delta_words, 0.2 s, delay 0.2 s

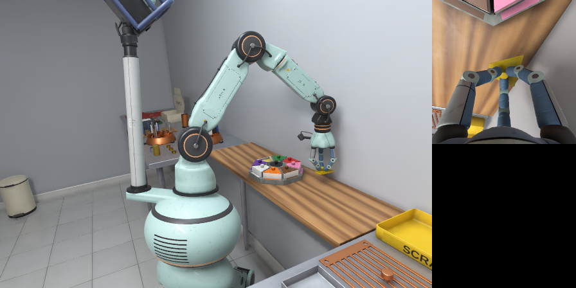R 387 443 1010, 1 100 0, 96 -1 28, 10, tips 0 -13 146, 11 6 146, -11 7 146. Camera 512, -3 29 96, 100 9 0

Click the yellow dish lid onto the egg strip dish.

R left 65 up 23 away 67 ccw 26 close 10t500513493i485492491m515491490
